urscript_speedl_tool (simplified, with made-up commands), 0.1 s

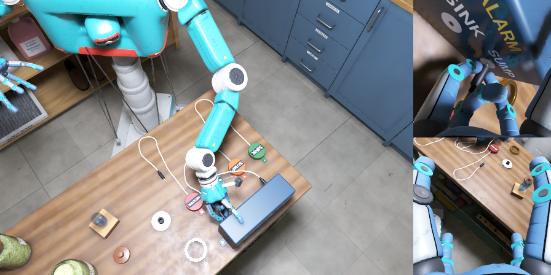R -540 757 541, 79 54 -30, -55 39 -74, 126, tips 0 -73 123, 72 0 123, 0 72 123, -72 0 123. L 41 1030 228, 34 69 -64, 57 -69 -44, 66, tips 0 97 106, 9 0 125, 0 17 79, -11 0 125. Base. Camera 1086, -1 90 45, 100 1 0

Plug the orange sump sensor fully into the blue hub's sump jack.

right: speedl(in_tool([0.000, 0.000, 0.000, 0.00, 0.00, 0.00]), a=5)
right: rq_move(0)
right: set_thumb([0.000, 0.000, 0.000])
right: set_index([0.000, 0.000, 0.000])
right: set_middle([0.000, 0.000, 0.000])
right: set_ring([0.000, 0.000, 0.000])
left: speedl(in_tool([-0.004, -0.001, 0.000, -0.01, 0.45, 0.46]), a=5)
left: rq_move(121)
left: set_thumb([0.000, 0.000, 0.000])
left: set_index([0.000, 0.000, 0.000])
left: set_middle([0.000, 0.000, 0.000])
left: set_ring([0.000, 0.000, 0.000])
set_base([0.000, 0.000, 0.00])
